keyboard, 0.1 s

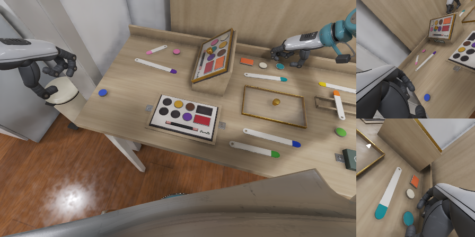R 392 446 482, 6 99 11, -86 -1 51, 24, tips 16 20 107, 17 75 108, 6 44 74. L -267 304 260, 0 100 0, -40 0 -92, 21, tips 17 -22 106, 17 -72 108, 6 -43 74. Base. Camera 467, 0 88 48, 100 0 0

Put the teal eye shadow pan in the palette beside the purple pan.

R> a1 f3 w1
